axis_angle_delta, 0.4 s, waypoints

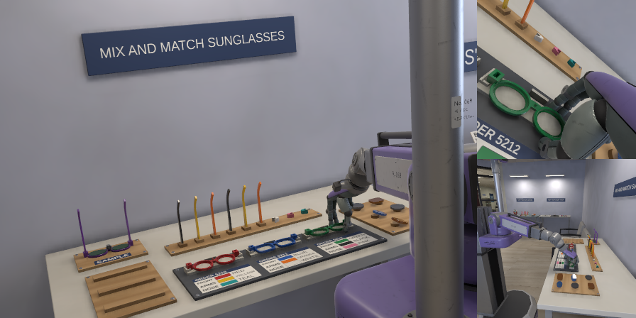R 665 -161 18, 3 4 -100, 100 0 3, 39, tips 14 18 122, 24 72 123, 6 72 123, -8 29 65, -16 31 56. Base. Camera -443 560 534, 91 -36 -22, -39 -92 -10

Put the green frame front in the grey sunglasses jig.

position: 0.0 -0.1 0.0; rotation: 0.35 0.92 0.16 0.1; gripper: 4.9; thumb: 0.1 -0.3 0.0; index: 0.0 0.7 0.0; middle: 0.0 0.8 0.0; ring: -0.1 0.1 0.6; little: -0.1 0.1 1.1
